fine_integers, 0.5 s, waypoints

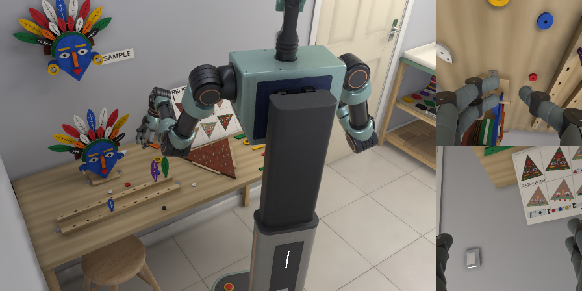R 527 -239 1143, 77 19 -60, -15 98 12, 126, tips 0 -75 146, 12 74 147, -12 74 147. L 477 447 925, -11 41 -90, -94 -34 -4, 22, tips 0 20 145, 12 -19 147, -12 -19 146. Base. Camera -1028 451 1979, 79 -18 -58, -22 -98 1
52699,-23901,114280,-1049,22249,2138,12610,0,-7491,14557,1152,7367,14672,-1151,7368,14672,47745,44683,92471,-23098,16130,4842,2152,0,1975,14509,1151,-1883,14663,-1152,-1891,14626,0,0,0

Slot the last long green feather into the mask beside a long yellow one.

52636,-23883,114236,-1049,22255,2149,12610,0,-7487,14559,1151,7360,14675,-1152,7360,14675,38544,40168,93870,-25031,17462,1698,2170,0,1985,14507,1151,-1894,14658,-1151,-1950,14623,0,-5,-2
